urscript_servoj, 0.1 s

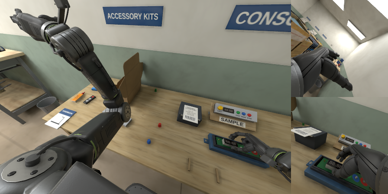R joints 68 85 -88 126 -132 26 -113, 468 -256 860, 15 43 -89, 98 4 18, 31, tips 13 18 104, 20 61 105, 5 62 105, -9 34 55, -18 33 49. L joints 58 8 20 131 -61 -70 73, 363 504 1298, 70 70 14, 72 -68 -17, 81, tips 13 10 103, 18 -89 104, 3 -89 105, -11 -90 102, -24 -88 86. Torso joints 635. Base. Head 24 42. Camera 130 33 1313, 68 30 -67, 41 -91 0
servoj([1.1920, 1.4906, -1.5371, 2.2023, -2.3074, 0.4561, -1.9719]) # right
rq_move(157) # right
set_thumb([0.013, 0.018, 0.104]) # right
set_index([0.020, 0.061, 0.105]) # right
set_middle([0.005, 0.062, 0.105]) # right
set_ring([-0.009, 0.034, 0.055]) # right
set_little([-0.018, 0.033, 0.049]) # right
servoj([1.0156, 0.1449, 0.3416, 2.2874, -1.0560, -1.2303, 1.2794]) # left
rq_move(0) # left
set_thumb([0.013, 0.010, 0.103]) # left
set_index([0.018, -0.089, 0.104]) # left
set_middle([0.003, -0.089, 0.105]) # left
set_ring([-0.011, -0.090, 0.102]) # left
set_little([-0.024, -0.088, 0.086]) # left
set_torso([0.635])
set_base([0.000, 0.000, 0.0000])
set_head([0.4173, 0.7278])

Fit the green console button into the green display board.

servoj([1.2629, 1.4733, -1.4866, 2.1946, -2.1398, 0.5374, -2.0779]) # right
set_base([0.000, 0.000, -0.0001])
